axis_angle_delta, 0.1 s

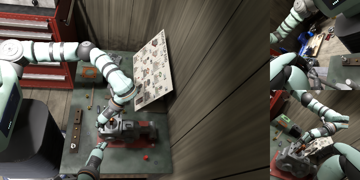R 475 -185 1081, 7 20 -98, 37 91 21, 81, tips 13 -10 103, 18 89 104, 3 90 105. L 486 -35 1018, -3 -3 -100, 66 75 -4, 0, tips 15 -31 90, 16 -46 92, 6 -37 53. Base. Camera 512 -331 1797, 12 51 -85, 99 -2 13

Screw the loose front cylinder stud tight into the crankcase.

right position: 0.0 0.0 0.0; rotation: 0.91 -0.10 0.41 0.1; thumb: 0.0 0.0 0.0; index: 0.0 0.0 0.0
left position: 0.0 -0.1 0.1; rotation: 0.01 0.01 -1.00 6.0; thumb: 0.2 -1.2 -0.7; index: 0.3 1.3 -0.9; middle: 0.0 0.0 0.0
base: 0.0 0.0 0.0
